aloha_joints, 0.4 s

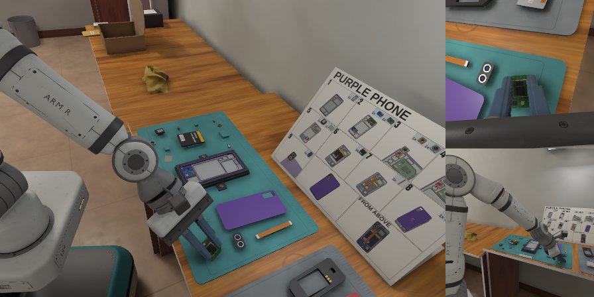R joints 15 5 125 -44 14 76, 554 -169 22, 58 -32 -75, -70 -67 -25, 18. Torso joints 280. Base. Camera 529 -441 513, 9 75 -66, 100 -7 6
[0.260, 0.081, 2.184, -0.760, 0.236, 1.324, 0.17, 0.280, 0.000, 0.000, 0.000]

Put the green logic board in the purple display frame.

[0.252, 0.048, 2.139, -0.592, 0.308, 1.158, 0.14, 0.280, 0.000, 0.000, 0.000]
